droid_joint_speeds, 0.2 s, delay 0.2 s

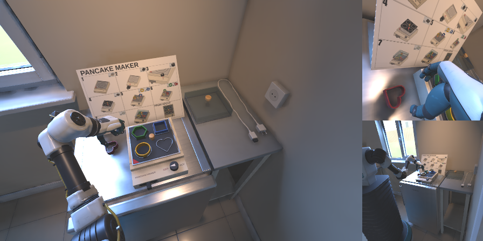R joints 34 10 82 -24 -96 52, 545 -389 943, -3 0 -100, 45 -89 -1, 64, tips 16 7 124, 24 86 125, 7 87 125, -10 41 65, -21 39 58. Torso joints 376. Base. Camera 76 -374 1503, 51 -39 -77, -60 -80 0

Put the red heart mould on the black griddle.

[-0.05, -0.06, -0.09, -0.05, 0.20, 0.07, 0.34, 0.000, 0.000, 0.000, 0.000, 0.000, 0.000, 0.000, 0.000, 0.000, 0.000, 0.000, 0.000, 0.000, 0.000, 0.000, 0.000, 0.000, 0.000, 0.00]
